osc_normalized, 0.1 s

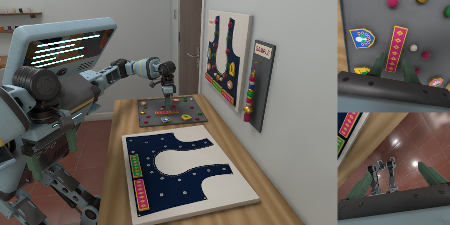R 358 -213 218, 0 0 -100, 0 -100 0, 110. L 363 550 54, 0 -1 -100, -48 88 -1, 41. Base. Camera 811 -576 590, -33 84 -43, 93 36 -1

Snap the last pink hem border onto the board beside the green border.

[0.000, 0.000, 0.000, 0.000, 0.000, 0.000, -1.00, -0.001, 0.001, -0.051, 0.000, 0.000, 0.000, 0.26, 0.000, 0.000, 0.000]
